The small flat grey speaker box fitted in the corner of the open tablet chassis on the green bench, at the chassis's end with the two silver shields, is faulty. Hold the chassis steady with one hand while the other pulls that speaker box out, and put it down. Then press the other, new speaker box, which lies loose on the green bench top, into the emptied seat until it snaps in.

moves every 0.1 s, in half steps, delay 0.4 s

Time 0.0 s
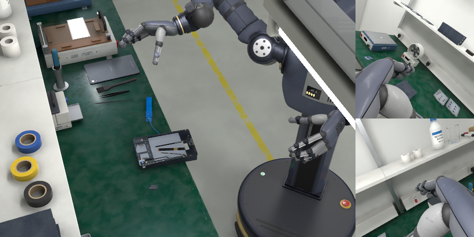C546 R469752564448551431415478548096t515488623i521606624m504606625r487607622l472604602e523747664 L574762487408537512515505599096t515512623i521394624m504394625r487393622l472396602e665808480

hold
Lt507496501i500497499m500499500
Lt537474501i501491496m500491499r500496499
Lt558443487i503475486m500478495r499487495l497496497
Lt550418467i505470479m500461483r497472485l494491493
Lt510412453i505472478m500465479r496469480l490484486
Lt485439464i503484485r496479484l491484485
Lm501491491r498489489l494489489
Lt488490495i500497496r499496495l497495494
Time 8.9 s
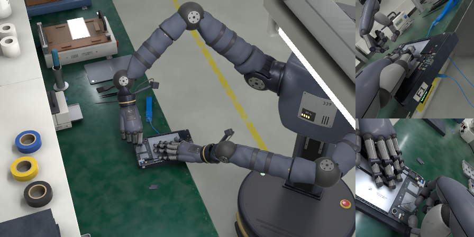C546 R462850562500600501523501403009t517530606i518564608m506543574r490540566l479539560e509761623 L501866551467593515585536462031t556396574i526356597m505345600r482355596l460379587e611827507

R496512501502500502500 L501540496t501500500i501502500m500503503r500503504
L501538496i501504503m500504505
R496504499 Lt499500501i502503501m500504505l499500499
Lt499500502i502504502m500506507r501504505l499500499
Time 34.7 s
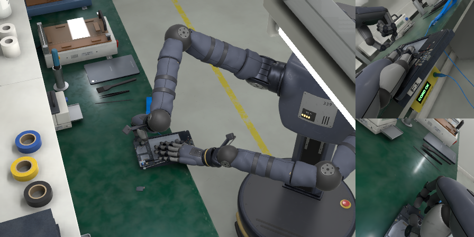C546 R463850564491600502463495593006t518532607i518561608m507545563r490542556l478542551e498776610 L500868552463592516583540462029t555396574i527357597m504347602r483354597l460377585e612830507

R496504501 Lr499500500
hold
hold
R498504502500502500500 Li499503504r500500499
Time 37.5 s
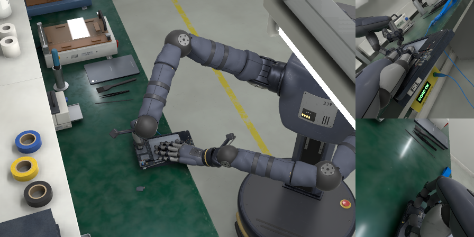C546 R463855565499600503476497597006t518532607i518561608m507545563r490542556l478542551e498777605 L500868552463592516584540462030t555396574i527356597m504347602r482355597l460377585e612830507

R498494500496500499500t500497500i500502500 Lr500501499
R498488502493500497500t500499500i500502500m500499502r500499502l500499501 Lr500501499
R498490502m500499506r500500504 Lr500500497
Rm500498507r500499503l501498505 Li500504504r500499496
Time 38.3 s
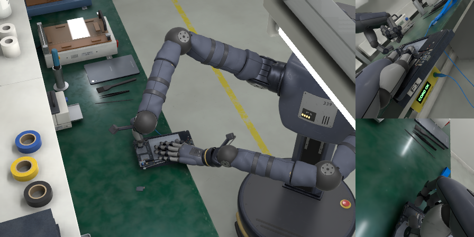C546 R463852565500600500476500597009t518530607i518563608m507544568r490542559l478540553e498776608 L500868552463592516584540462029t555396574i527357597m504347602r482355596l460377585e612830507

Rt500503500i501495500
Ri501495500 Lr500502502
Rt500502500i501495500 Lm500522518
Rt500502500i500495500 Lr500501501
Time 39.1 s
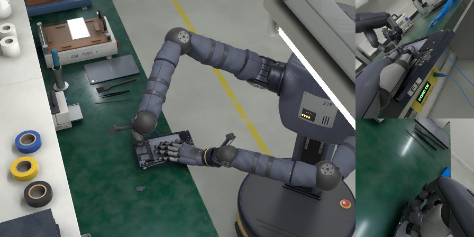C546 R463852565500600500476500597000t518537607i519553608m507544574r490541566l479539559e498776608 L500868552463592516584540462029t555396574i527357597m504347602r482355597l460377585e612830507

Rt500502498i501497498r500500499
Rt500502498m500500498r500500498l500500498
R498508498m500500497r500500497 Li500504504
R496516499m500500497r500500497l500500497
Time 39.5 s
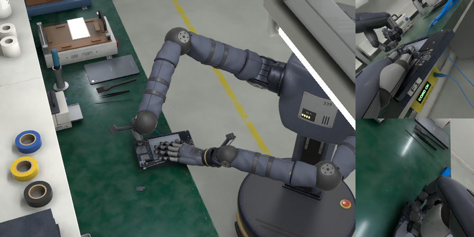C546 R463852565500600500476500597000t518540607i519552609m507544574r490541566l479539559e498776608 L500868552463592516583540462029t555396574i527357597m504347602r482355597l460377585e612830507

R496520499m500500497r500500497
R498520500m500500497l500501498
R498522500t500503499i500497499m500500498
R498526500t501505498i501495498m500500498r500501498l500501498 Lm501521518
R496532501t501506498i501494498m500500497r500500497l501501498
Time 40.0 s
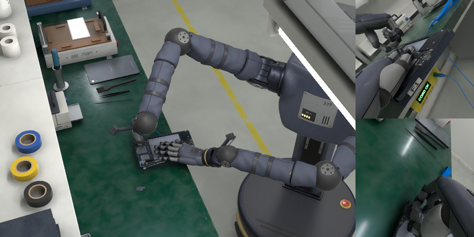C546 R462854565500600500476500597000t517540606i520551608m507544571r490541563l479539557e498777607 L500868552463592516584540462029t555396574i527357597m504347602r482355597l460377585e612830507

R496536501r500500497l501501498
R494536501m500500497r500501497l500501498 Lm501520518
Rm500500497l500501498 Li501503504
hold
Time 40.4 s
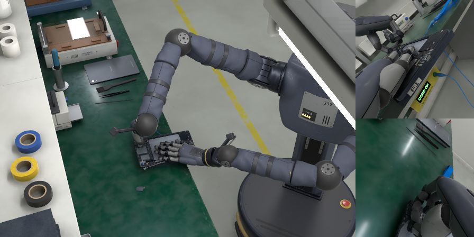C546 R463855565499600500476500597000t518540605i520550606m507544568r490541561l478540555e498777607 L501868552463592515584540463029t555396574i527357597m504347602r482355597l460377585e612830507

Rm500501498r500501498l500500499 Lm501520517
Li501502503m501519517
hold
R494532501 Lr500501502
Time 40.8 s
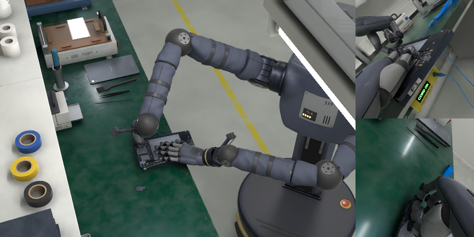C546 R463855565498600500476500597000t518540604i521550605m507544564r490542557l478542552e498778607 L501868552464592515584540463030t555396574i527356597m504347602r482355597l460377585e612830507

R495522497
R497510494t500505499i499495499 Lm501520517
R497502494t500501500i499499500m500499503r500499502l500500501 Lr500501500
R497496496t500495501i498506501m500499506r500498506l501498505 Lm501519516r500501501
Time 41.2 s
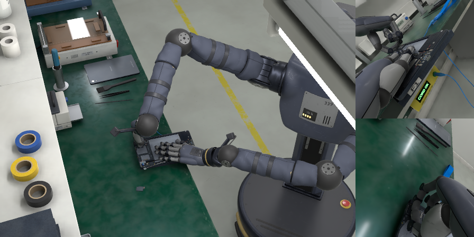C546 R463855565498600500476500597000t518540604i521550605m507545563r490543556l478542551e498778607 L501868552464592515584540463030t555396574i527356597m504346602r482355597l460377585e612830507

R498494498t500491501i498512501m500499509 Lm501520517r500501501
Ri498511501m500500505l501498506 Li500503502r500501501
Rr500500502 Lr500500499
Rm500500502r500500502l500500503
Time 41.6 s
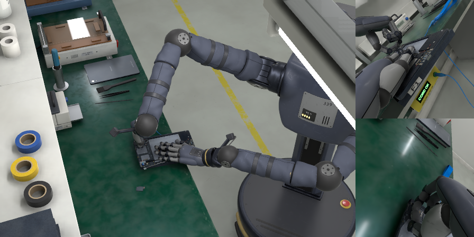C546 R463854564500600500476500597000t517539606i519552607m507544565r490541558l478541553e498777607 L500868552463591516583540463030t555396574i527356597m505347602r483355598l460377585e612830507

R496506501m500499503r500500502 Li499503502m500519516
R496508501r500500502 Lr499500499
R498510500m499500502r500500502 Li499502502r499500499
R498510498 Li500500501r499500498
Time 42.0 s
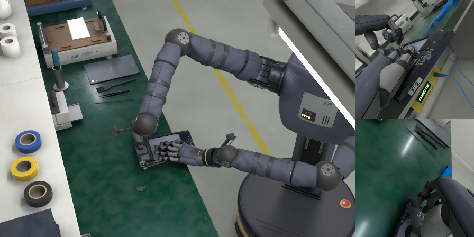C546 R463853564500600500476500597007t517531606i518563608m507544571r490541563l479539559e498777607 L500868552463591516583540463029t555396574i527357597m505347602r483355598l460377585e612830507

Rr500500501 Lr500500498
Li500502502r500499497
Rt500504500i500496500 Li499504504m501518516r500498496
Rt500505500 Li499504505r499498495
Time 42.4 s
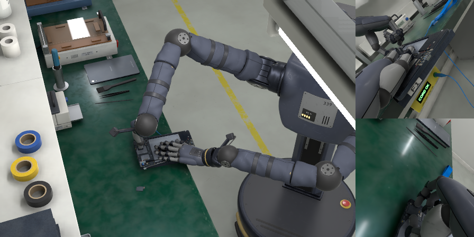C546 R463855564500600500476500597007t517531606i518563607m506543574r490540565l479539559e498777607 L500868552463591516583540463029t555396574i527357596m504347602r482355598l460377585e612830507

Ri500495500 Li500502503r499497494
Rt500499499i500499499 Li500503504r499497493
Rt501501498i501497498m500500499r500500499l500500499 Lt502501500
Rt501502498i501496498m500500497r500500497l500500497 Lm501519517r500499498
Lt503501500r501502503
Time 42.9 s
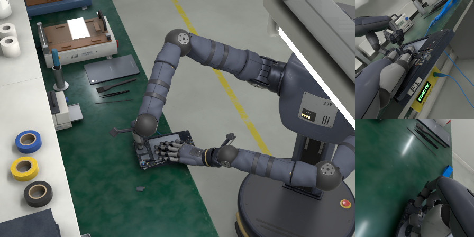C546 R463854564500600500476500597004t517533607i518562608m506543574r490540566l479539559e498777607 L500868552463592516584540463029t555396574i527357597m504347602r482355597l460377585e612830507

Rm500500497r500500497 Lt503501500r501501503
R496506499m501500497r500500497l501501498 Lr501503505
Rm500500497l501501498 Lt499499500r500502503
Rm500500497r499501498l500501498
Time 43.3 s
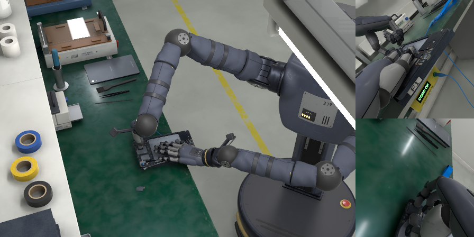C546 R463855564500600500476500597004t517533606i518562607m506543571r490540563l478539557e498777607 L500868552463592516584540463031t557397574i527356596m504346601r482352593l460377585e612830507

Rm500501498 Lt498499500i500504505m500519518r500501500
R498504498 Lt496499500r500501501
Lt498499500
Li500503503m501518517r500501502
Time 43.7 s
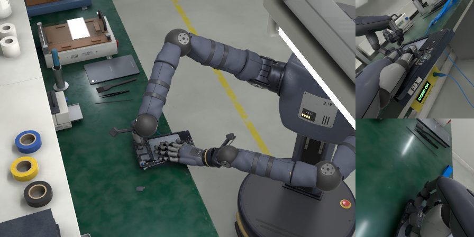C546 R463855564500600500476500597004t517533606i518561607m506543568r490540560l479540555e498777607 L500868552463592516584540463031t559397574i527356596m504346601r482354597l460377585e612830507

hold
hold
Lt501500500i500504505r500501501
Li500505505m500519517
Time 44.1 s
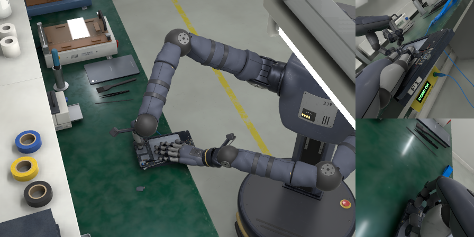C546 R463855564500600500476500597005t518533606i518561607m506544567r490541560l478541554e498777607 L500868552463592516584540463030t556396574i527356597m504346602r482355597l460377585e612830507

R496504499
R496502499 Li500504504r500502502
Lt499500500i500504504m501518516
R498500498t500504498i500497499r500501499 Lm501519516
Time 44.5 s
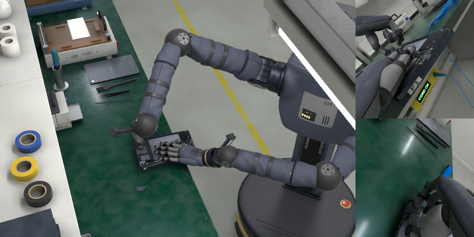C546 R463855564500600500476500597005t518533606i518561607m506544567r490541560l478541554e498777607 L500868552463592516584540463030t557396574i527356597m504346602r482354597l460377585e612830507

R498498500t500503499i500498499m500500499l501500499
Rt500500502i500499502m500499508r500499507l501498505 Lt499500500i500505505m501520516
R496500501t500502502i500497502
Rl500499505
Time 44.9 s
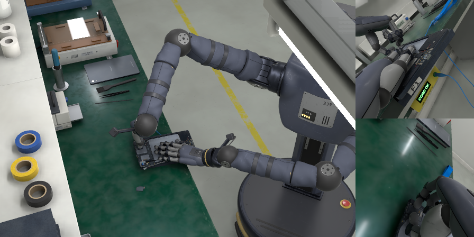C546 R463854564500600500476500597001t518535605i519558606m506544567r490541560l478541554e498777607 L500868552463592516584540463029t556396574i527357597m504346602r482355597l460377585e612830507

Rt500503500i501495500 Lt501500501i500505506
R498502498t500504500i501495500 Lm500518516
hold
Rt500504500 Li500504505
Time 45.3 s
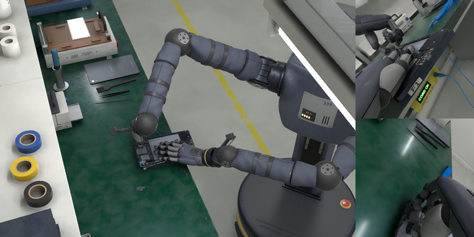C546 R463854564500600500476500597000t518538606i519555608m506543574r490540566l479539559e498777607 L500868552463592516584540463029t555396574i527357597m504347602r482355597l460377585e612830507

Rt500501498i500497498m500501499r500500499 L498502498500500500500m501519517
Rt500504497i500495496m500500498r500500497l501500498
Rt500506496i501493496m500500497l501500497 Li500502502
Rm500500497r500500497 L502510500r500499499
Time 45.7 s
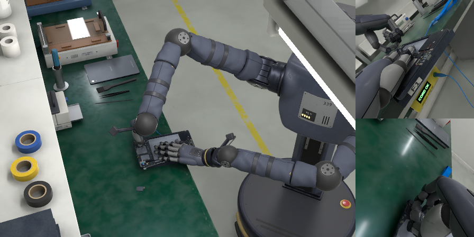C546 R463853564500600500476500597000t518540607i519552609m506543575r490540566l478539560e498777607 L500868552463592516584540463029t556396575i527356597m504347601r482355597l460377585e612830507

R500500500t501506497i501495497m500500497r500500497l501500497 Li500499498m500513511
Rt501502499i501499499m500500497r500500497 Li500497496m500512510
Rm500500497r500500497l500500498 Lm500511510
Rm500500497r500501498l500501499 Li500497497
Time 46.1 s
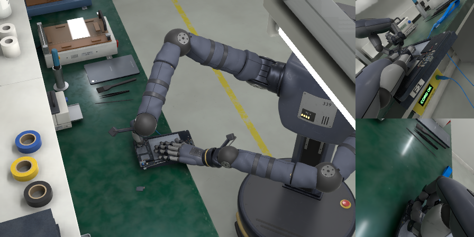C546 R463854564500600500476500597000t517540606i519551608m507543571r490540563l479539557e498777607 L500866552460590517582543463025t556396575i527360601m505352607r482356598l460377585e613831506

R498492500t500501499i500499499r500501499 Lm500511510
R498472500501498504500t500497500i500504500m500500502r500500502l500500501
R496450503500494510500t500491500i499510500m500500506r500499504l500500503 L502508498
R493438505499486518500t500489501i499513500m500500506r500499504l500500503 L502496500m500511509
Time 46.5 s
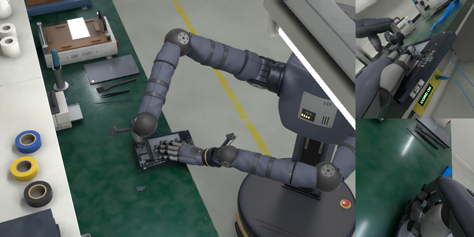C546 R463854564500600500476500597000t518540606i520551608m507544568r490540560l479539555e498776607 L500866552460590517582543463027t556396575i527357597m505351607r482355598l460377585e613831506

R489438508500482524500t500495500i498506500m500500505r500500504l500500503 L500484500m499510509
R487446508500480528500t500491501i498510500r500500502 L498476500m499508507
R489456508500480528500t498486500i497515500r500500502 L502468498m500505504
R489464508500480528500t498485502i498515501l501500501 L509454495500500500500m500501500
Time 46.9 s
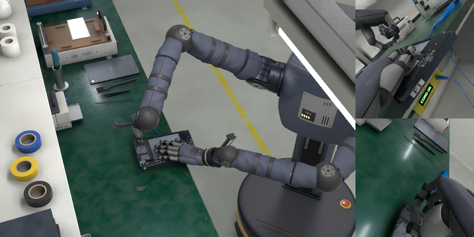C546 R461844565492600499471498596004t518533606i519561608m507543572r490540563l478540557e500772611 L500866552461591517583542463027t556396575i527356597m505352608r482355598l460377585e613830506

R487470510500480528500t498490501 L515446490503500504500m500492493e515470477
R487474510500480528500 L522446484503500506500m500490491
R489476510500480528500 L527450482504500510500m500490491
R489476510500480528500 L533454479506500511500m500494494e537482462
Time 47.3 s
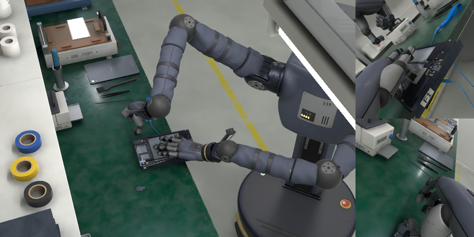C546 R458834566472596497458491590026t516519607i516576608m507543575r490540566l478539559e504768618 L500858551462591516583541463023t556396575i527356597m504360614r482355598l460377585e612826505

R487478510500480528500 L537456476506500511500e544472459
R487480510500480528500 L541460475506500513500e546482460
R489482510500480528500 L541464475506500513500e547494464
R489484508500482526500 L537470476506500513500m500500499
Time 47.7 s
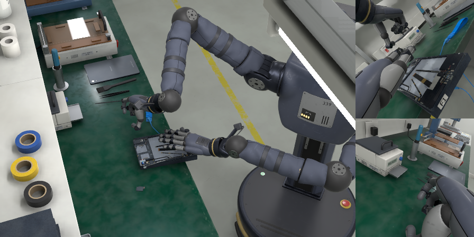C546 R454828568453588491447481583031t515515608i516579609m507543575r490540566l479539559e506767626 L506847547456588519580548464029t556396575i527356597m504347603r482355598l460377585e619821498

R489488508499486522500 L533474479506502511500
R493492505500488516500 L528482484505502509500m500500499
R495494505500492512500 L519488489m500501500
L509494495502500502500m500497495
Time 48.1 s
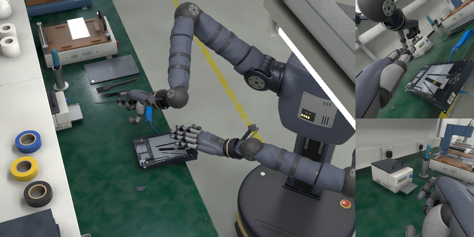C546 R451823570438577483441469574031t515515608i516579609m507543575r490540566l479539559e508767633 L514839542447582522575557466029t556396575i527356597m504348604r482355598l460377585e629819490

hold
hold
hold
hold
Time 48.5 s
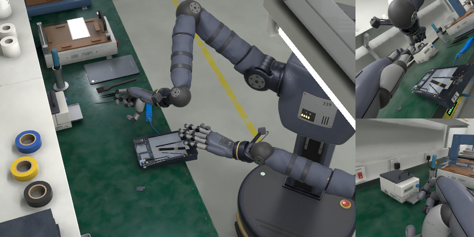C546 R450821571433571479439464571031t515515608i516579609m507543575r490540566l479539559e509767636 L518836540444579525572561468027t556396575i527356597m504351608r482355598l460377585e634820487

R502498500
R502496502 Lm500501500
Lm500497496
R502498500 Lm500496495
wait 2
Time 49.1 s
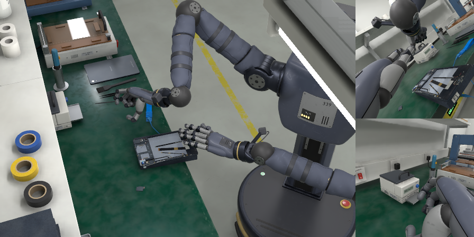C546 R450821571433571479440464571031t515515608i516579609m507543575r490540566l479539559e509767636 L518836540444579525572561468028t556396575i527356597m504350606r482355598l460377585e634820487

hold
hold
hold
Lm500501500
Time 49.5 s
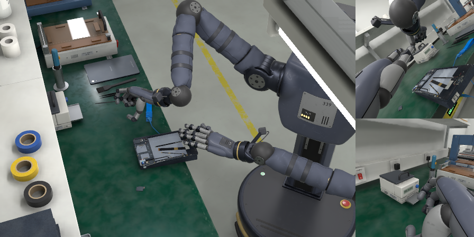C546 R450821571433571479440464571031t515515608i516579609m507543575r490540566l479539559e509767636 L518836540444579525572561468028t556396575i527356597m504350606r482355598l460377585e634820487

Lm500497496
Lm500496495
hold
hold
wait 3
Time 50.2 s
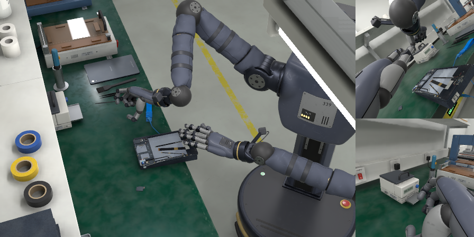C546 R450821571433571479440464571031t515515608i516579609m507543575r490540566l479539559e509767636 L518836540444579525572561468028t556396575i527356597m504350607r482355598l460377585e634820487

hold
hold
hold
hold
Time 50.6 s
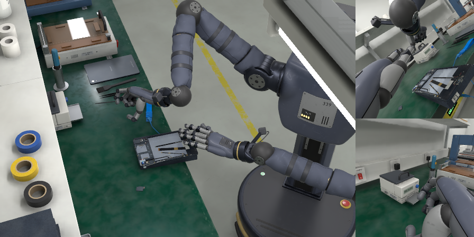C546 R450821571433571479440464571031t515515608i516579609m507543575r490540566l479539559e509767636 L518836540444579525572561468028t556396575i527356597m504350606r482355598l460377585e634820487

hold
hold
hold
hold
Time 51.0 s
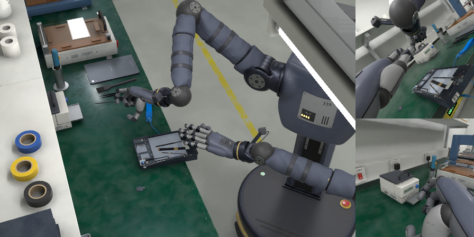C546 R450821571433571479440464571031t515515608i516579609m507543575r490540566l479539559e509767636 L518836540444579525572561468028t556396575i527356597m504350606r482355598l460377585e634820487

done
